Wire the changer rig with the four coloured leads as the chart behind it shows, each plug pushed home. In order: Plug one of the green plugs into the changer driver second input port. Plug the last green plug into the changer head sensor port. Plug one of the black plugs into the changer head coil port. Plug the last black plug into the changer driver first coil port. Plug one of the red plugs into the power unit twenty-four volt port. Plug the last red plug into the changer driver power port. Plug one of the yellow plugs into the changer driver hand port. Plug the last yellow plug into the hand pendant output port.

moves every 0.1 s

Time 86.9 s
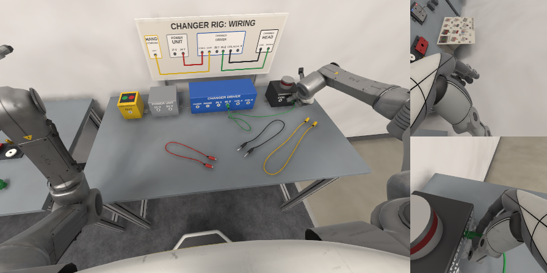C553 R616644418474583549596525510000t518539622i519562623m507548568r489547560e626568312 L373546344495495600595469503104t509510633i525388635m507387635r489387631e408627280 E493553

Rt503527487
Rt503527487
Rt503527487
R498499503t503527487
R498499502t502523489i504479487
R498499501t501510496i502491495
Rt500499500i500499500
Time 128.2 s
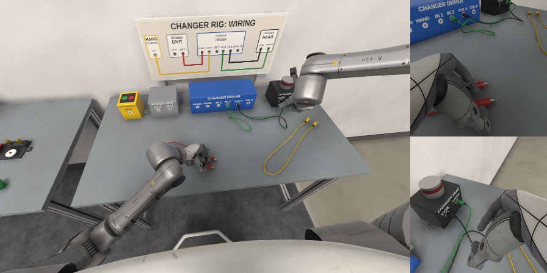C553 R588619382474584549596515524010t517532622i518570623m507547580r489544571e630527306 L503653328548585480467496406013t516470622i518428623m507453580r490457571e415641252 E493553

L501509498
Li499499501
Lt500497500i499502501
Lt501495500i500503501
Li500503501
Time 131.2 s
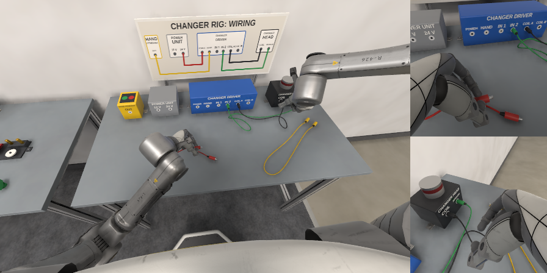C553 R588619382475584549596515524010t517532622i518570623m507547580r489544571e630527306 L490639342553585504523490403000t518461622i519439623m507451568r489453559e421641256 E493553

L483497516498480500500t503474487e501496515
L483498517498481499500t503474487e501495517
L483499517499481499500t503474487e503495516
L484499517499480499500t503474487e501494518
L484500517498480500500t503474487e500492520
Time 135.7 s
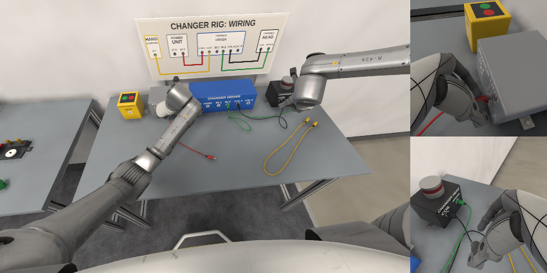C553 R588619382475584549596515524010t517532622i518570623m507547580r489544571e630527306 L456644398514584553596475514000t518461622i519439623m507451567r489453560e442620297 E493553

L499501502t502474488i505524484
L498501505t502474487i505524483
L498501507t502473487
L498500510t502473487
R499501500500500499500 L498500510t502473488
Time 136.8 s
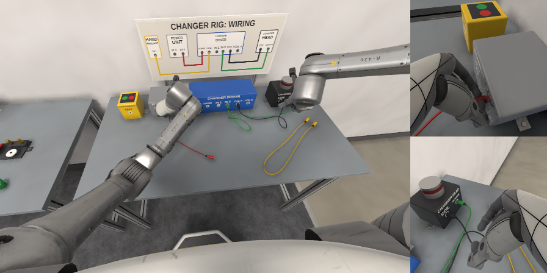C553 R588619383475584549596515524010t517532622i518570623m507547580r489544571e630527307 L456644401514584553596475514000t518461622i519439623m507451567r489453560e442619299 E493553

L499501501t502482492i503516491
Lt501496498i501504498
Lt500501500i499500500
Li499499500
Lt500501500i499499500
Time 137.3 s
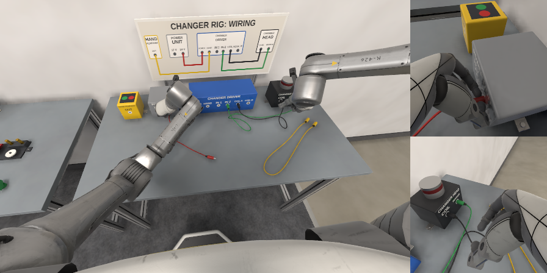C553 R588619382475584549596515524010t517532622i518570623m507547580r489544571e630527306 L456644401514583553596475514003t517463622i520437623m507451567r489453560e443619298 E493553

Lt500501500i500499500
Lt500504500i499496500
Lt499506500i498493500m500501505r500502504
Li498493500m500502508r500501505
Lt499502500i499497500m500502508r500501506
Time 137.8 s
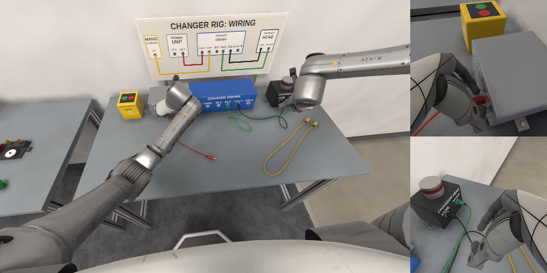C553 R588619382475584549596515524010t517532622i518570623m507547580r489544571e630527306 L456644400514583553596475514011t517468622i518431623m507452572r489454563e443619298 E493553

L500498498i500500501m499500506r500501506
L501491495m499500505r500501505
L502485492500501500500r500502504
L504483487500504501500m500500502
L506484484500509501500e491504496
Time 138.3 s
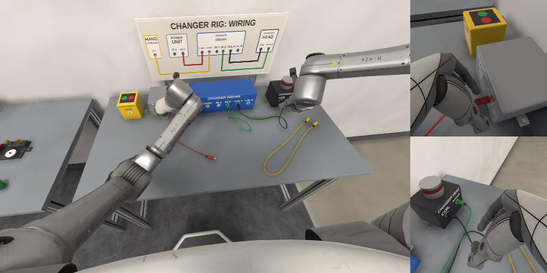C553 R588619382475584549596515524010t517532622i518570623m507547580r489544571e630527306 L457639397515583553596475511011t517469622i518430624m507453580r489456570e442620297 E493553

L507486483500514501500r500500501e486506494
L507489483500517502500e484508492
L509492482500519502500e485508490
L510494481500519502500e484508489
L510495481501519501500
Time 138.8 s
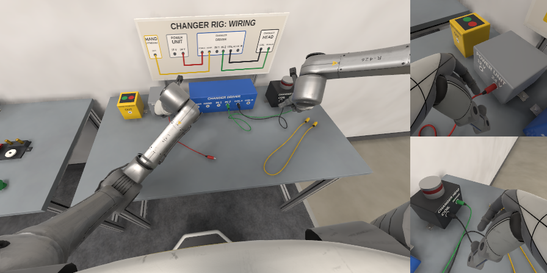C553 R588619382475584549596515524010t517532622i518570623m507547580r489544571e630527306 L464632387529584546595479479011t517469622i518430624m507453580r489456571e434625291 E493553

L510496481501519501500e481506491
L511497482501519501500e473500495
L511498481501519502500e472498496
L510499481500519501500
L511500481500519501500e488505489
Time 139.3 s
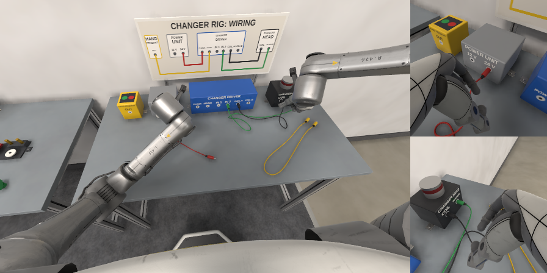C553 R588619382475584549596515524010t517532622i518570623m507547580r489544571e630527306 L470631377540585535583483447011t517469622i518430624m507453580r489456571e422627286 E493553

L512501481501519501500e490506488
L512501481502519501500
L511502482502519500500
L511502482501519500500
L511503481501519501500
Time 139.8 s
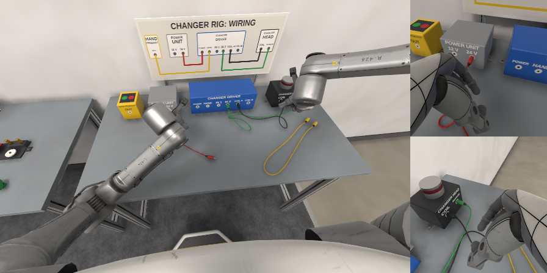C553 R588619382475584549596515524010t517532622i518570623m507547580r489544571e630527306 L477631367548585522560486421011t517469622i518430624m507453580r489456571e415629280 E493553

L511503481502519501500
L511504482502519500500e481496494
L512505482502519500500
L512505482502519500500
L512506482501519499500
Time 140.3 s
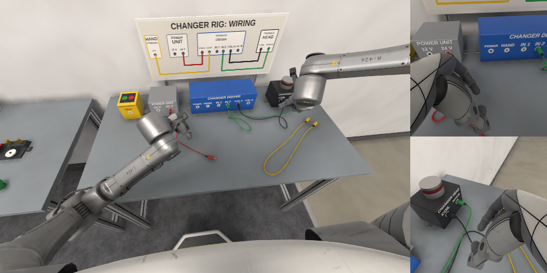C553 R588619382475584549596515524010t517532622i518570623m507547580r489544571e630527306 L483633358551585509533490406011t517469622i518430624m507453580r489456571e406629275 E493553

L512507482501519499500
L511507483502519500500
L511507484502519500500
L511509484502519499500
L511510484502519499500
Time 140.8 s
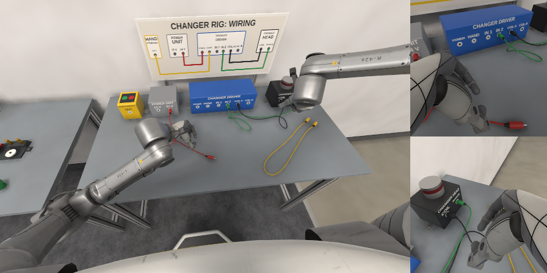C553 R588619382475584549596515524010t517532622i518570623m507547580r489544571e630527306 L490637349552585493498493400011t517469622i518430624m507453580r489456571e399626273 E493553

L510511485502518499500e485490504
L508511487501516499500
L506512490501513499500
L505514492501508499500
L503513494500503499500
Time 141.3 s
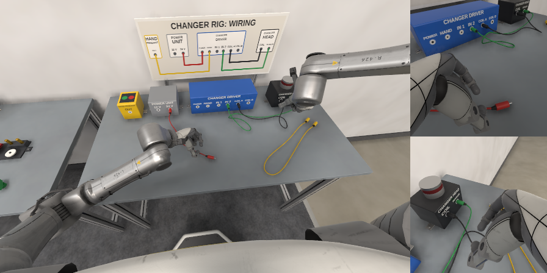C553 R588619382475584549596515524010t517532622i518570623m507547580r489544571e630527306 L495643342549585482473496404011t517469622i518430624m507453580r489456571e394623274 E493553

L502508496
hold
L499501500
hold
hold
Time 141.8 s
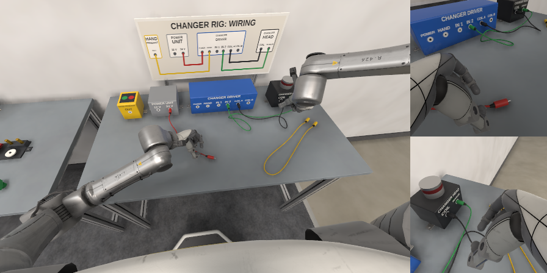C553 R588619382475584549596515524010t517532622i518570623m507547580r489544571e630527306 L495645341550585482472496404011t517469622i518430624m507453580r489456571e394624273 E493553

L507503497t500501500i500499499
L515506494501499500500i500498499
L520512493i500498500
L520516493501499500500
L515517495500499500500
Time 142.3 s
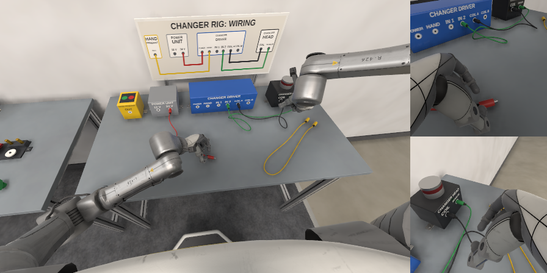C553 R588619382475584549596515524010t517532622i518570623m507547580r489544571e630527306 L504650339550585483473496404013t516470622i518428624m507453580r489456571e401628271 E493553

L508516497
L504512498
L502509498
hold
hold
Lt500499500i499501500
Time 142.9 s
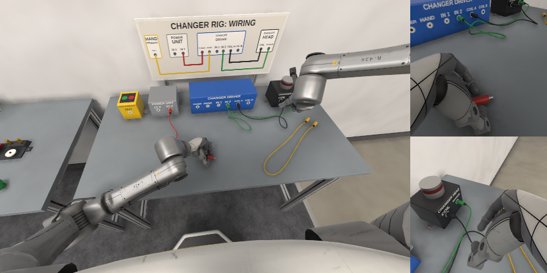C553 R588619382475584549596515524010t517532622i518570623m507547580r489544571e630527306 L506655339550585483474496404013t516470622i518428623m507453580r489456571e404631270 E493553

Lt501496500i500504500
hold
Lt501496500i501504500
Lt500496500i500504500
Lt501496501i500504501
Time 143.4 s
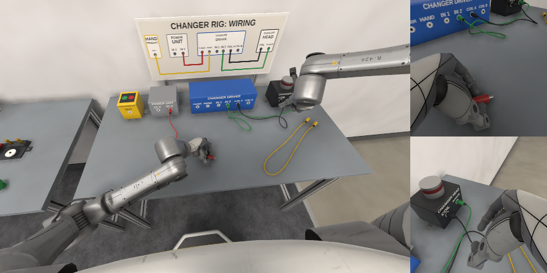C553 R588619382475584549596515524010t517532622i518570623m507547580r489544571e630527306 L506655339550585483474496404005t517465622i519433623m507453580r489456571e404631269 E493553

Lt501496501i500504501
Lt501495500i501504500
Lt501495498i501505498r500500499
Lt502485493i503514492m500500497r500500497
Lt503476488i505523486
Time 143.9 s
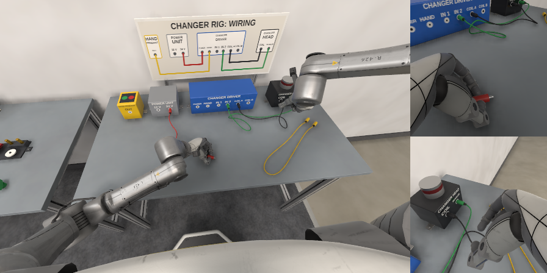C553 R588619382475584549596515524010t517532622i518570623m507547580r489544571e630527306 L506655339550585483474496404000t518461622i520437623m507453578r489456569e404631269 E493553

Lt502480491i503519489m500500496r500500497
Lt501486495i502513494m500500497r500500497
Lt501490496i502510495m500500497r500500497
Lt500489496m500500497r500500497
Lt501489496m500500497r500499497
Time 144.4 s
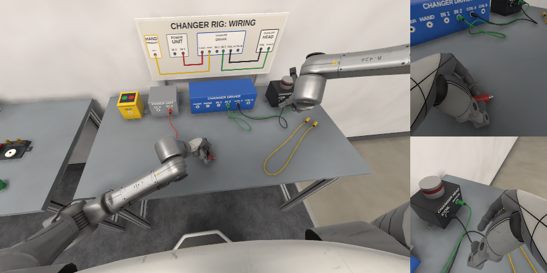C553 R588619382475584549596515524010t517532622i518570623m507547580r489544571e630527306 L506655339550585483474496404000t518461622i519437623m507453574r489456565e404631269 E493553

L499501499t501489496m500500497r500499497
L499500499t501489496m500500497r500499497
L499495499t501489496m500500497
L499490500500499500500t501489496m500499498r500499498
L499485502500497500500t501489496m500499498
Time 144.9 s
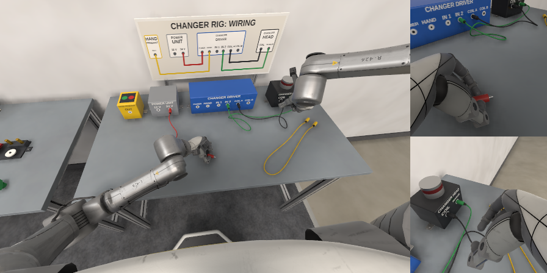C553 R588619382475584549596515524010t517532622i518570623m507547580r489544571e630527306 L506652339550585483475496403000t518461622i519437623m507452569r489455561e404631270 E493553

L498482503499494501500t501489496m500499499r500498499
L497483506497489501500t501489496
L497484508496485501500t501488495i502512494
L497487509495483501500t501485494i502514492e518503507
L496488510495482500500t501482493i503517491e519502508
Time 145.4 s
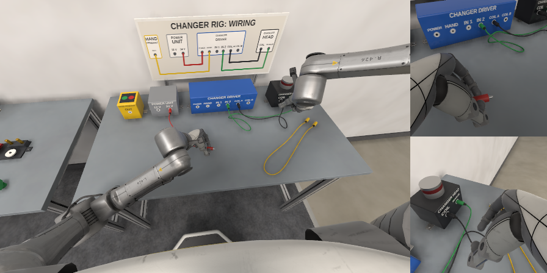C553 R588619382475584549596515524010t517532622i518570623m507547580r489544571e630527306 L504644343552585490499489401000t518460622i519437623m507452568r489453560e410632272 E493553

L495490512495481500500t502480491i504519489
L495492513495482500500t502477490i504521488
L496494515496482500500t502475488i504523485
L496496515495482500500t502476488
L495497515495482499500t502476488e514495515
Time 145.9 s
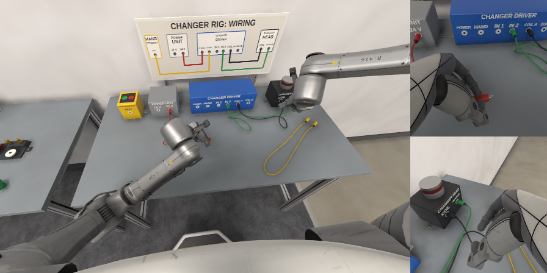C553 R588619382475584549596515524010t517532622i518570623m507547580r489544571e630527306 L502640351554584499528481406000t518460621i520437623m507452568r489453560e421634275 E493553

L495497515496482499500t502476488e506490520
L495498515496482499500t502476489e504488521
L495499516496482498500t502476489e505488520
L495500516496482498500t502476489e505488520
L495500515496482498500t502476489e505488520
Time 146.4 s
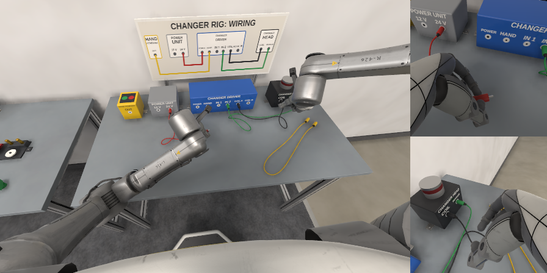C553 R588619382475584549596515524010t517532622i518570623m507547580r489544571e630527306 L500639360556582510556472422000t518460621i520437622m507452568r489453560e424629284 E493553

L495501515496482497500t502476489e505488519
L495501515496482497500t502476488e505488518
L495501515497482497500t503476488e505487518
L496502516497482497500t503476489e505487517
L495502516497482496500t503476489e506488516
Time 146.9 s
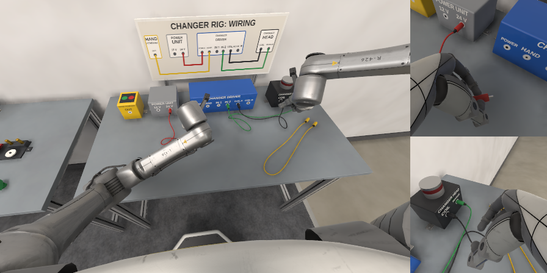C553 R588619382475584549596515524010t517532622i518570623m507547580r489544571e630527306 L498640370555580525578463450000t518460621i520437622m507452568r489453560e426623292 E493553

L496502515497483496500t503476489e507489515
L495503515498482496500t503476489e511492511
L496503515498482496500t503476489e516496507
L496503515498482495500t503476489e519498505
L497503515499482495500t503476488e520497505
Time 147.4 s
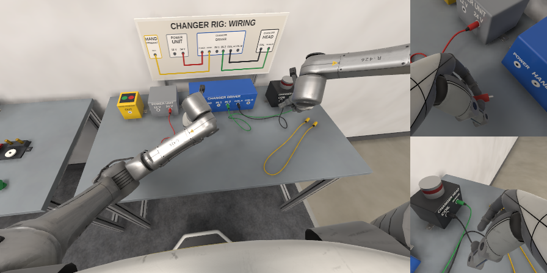C553 R588619382475584549596515524010t517532622i518570623m507547580r489544571e630527306 L496641380551577539586453479000t518460621i520437622m507452568r489453560e432620296 E493553

L496504515499482496500t503476488
L496504515499482496500t503476489
L497504515500482495500t503476489
L497504515501483495500t503476489
L497504513501484496500t503476488e521496504
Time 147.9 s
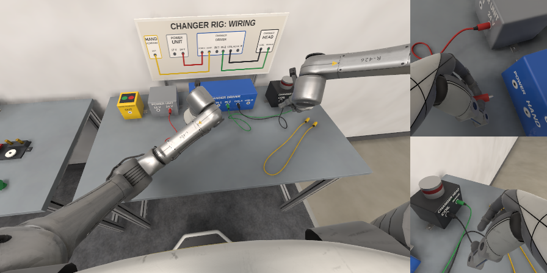C553 R588619382475584549596515524010t517532622i518570623m507547580r489544571e630527306 L494643389543573553584446507000t518460621i520437622m507452568r489453560e442619298 E493553

L497504512500487497500t503476488
L498504513501492498500t503476489
L498504513501496499500t502480491i503519489m500499499
L497502508t502481492
Lt502482492i503518490
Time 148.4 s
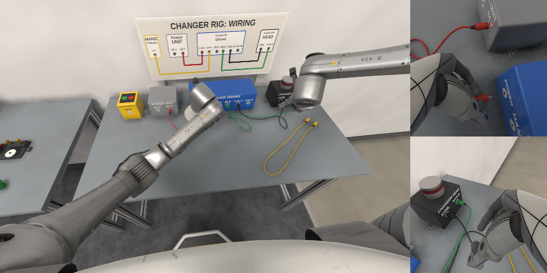C553 R588619382475584549596515524010t517532622i518570623m507547580r489544571e630527306 L493644395538572558581444516000t518460622i520437623m507451567r489453560e448616300 E493553

Lt502484494i502516492
Lt501490496i501510495r500500499
Lt501490496
hold
L499501503498499500500
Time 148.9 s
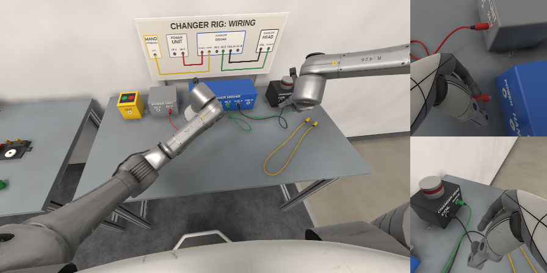C553 R588619382475584549596515524010t517532622i518570623m507547580r489544571e630527306 L493644395538572558581444516001t518461622i519437623m507451567r489453559e447617300 E493553

L498500508496497499500e503486513
L498499509496497499500e503484515
L497499506497498499500t502487495i502512494m500501501r500500501
L498500503t502489496i502510495
hold
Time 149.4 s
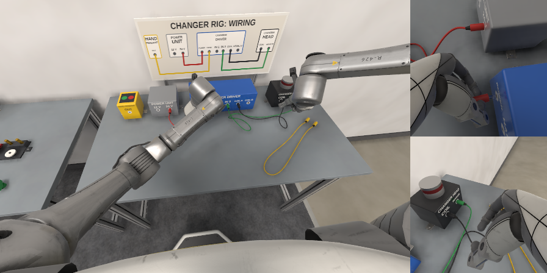C553 R588619382475584549596515524010t517532622i518570623m507547580r489544571e630527305 L492644399537575555580444522000t518461622i519437623m507452568r489453560e449612304 E493553

hold
hold
L499500499503502501500
L498500499505503501500
L498500499504503501500
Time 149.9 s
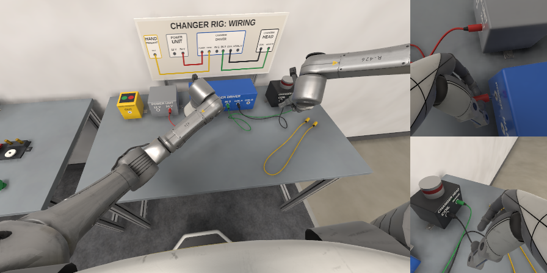C553 R588619382475584549596515524010t517532622i518570623m507547580r489544571e630527305 L492644399538573557581444518000t518461622i519437623m507452568r489453560e447613304 E493553

L498500500503502500500
L498501505
L497501509
L498500507
Lt502488496i502511495
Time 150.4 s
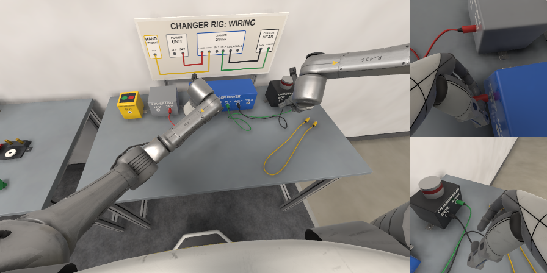C553 R588619382475584549596515524010t517532622i518570623m507547580r489544571e630527306 L492644402539572558581444515000t518461622i519437623m507452568r489453560e447612305 E493553

Lt502485494i503514493
Lt502482493i503516492
Lt502480491i503519489
Lt503478490i504521488
L499500504t503476489i504523486
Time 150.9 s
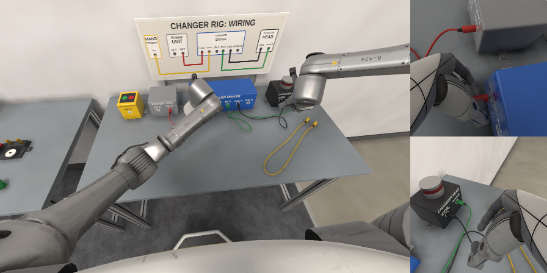C553 R588619382475584549596515524010t517532622i518570623m507547580r489544571e630527306 L492644402539572558581444515000t518460621i519437622m507452568r489453560e447612305 E493553

L498500507t503476489i504523486
L497500508t503476488
L497501510t503476489
Lt503476489
L498500506t503475489
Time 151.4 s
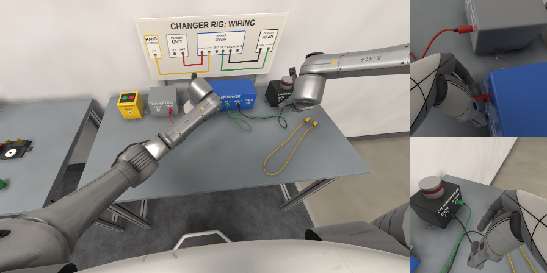C553 R588619382475584549596515524010t517532622i518570623m507547580r489544571e630527307 L492644404539572558581444515000t518460621i519437622m507452568r489453560e448611307 E493553

Lt503475489
Lt503475489
Lt503475488
R504502500500503500500 L499500503t503475488
R510504501500508499500 L499501501t502479490i504520489
R516507501500513498500e495501507 L499501500t501491496i502509496
R520510500500516498500 L499500500t500501500i500501500
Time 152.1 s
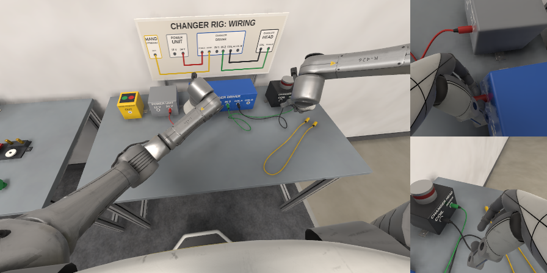C553 R592620383481584551598514514010t517532622i518570623m507547580r489544571e629528308 L491644404539572558581444515000t518460621i519437622m507452568r489453560e448611306 E493553

R522511501500518498500 L498495498i500499500
R522513501500518498500 L497488494500501500500
R522513501500519498500 L492481487t500501500i500499500e489501501
R521514500500519497500 L485475482t500503500i500499499e484503499
R520515500500518497500 L474474478500501503500t499506500i499496500m500501505r500502504e479505496
